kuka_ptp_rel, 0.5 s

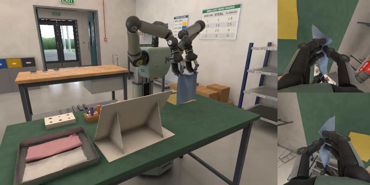R joints 147 32 -112 131 -69 21 7, 454 -125 296, 37 0 -93, -93 0 -37, 0, tips 0 -7 143, 23 5 145, 0 11 146, -23 6 145. L joints 143 19 -106 123 -69 21 13, 456 40 294, 37 0 -93, 93 -1 37, 0, tips 0 6 143, 23 -3 145, 0 -11 147, -23 -4 144. Torso joints 684. Base. Camera 1223 -1125 537, -75 59 -30, 62 78 0

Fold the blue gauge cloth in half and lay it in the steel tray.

R: GRIP(0.2)
L: GRIP(0.4)
